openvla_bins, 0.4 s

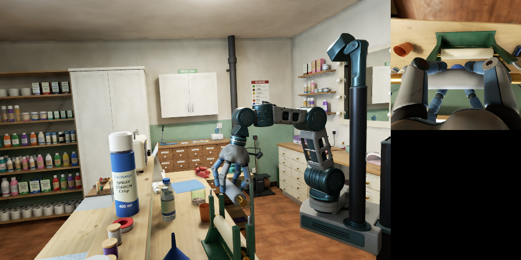R 121 208 824, -19 98 7, -54 -5 -84, 61, tips 0 -39 157, 40 0 157, 0 40 157, -41 0 157. Base. Camera 564, -6 -99 -10

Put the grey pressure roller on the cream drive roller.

120 139 97 128 126 111 73 128 128 128 128 128 128 128 128 128 128 128 128 128 128 128
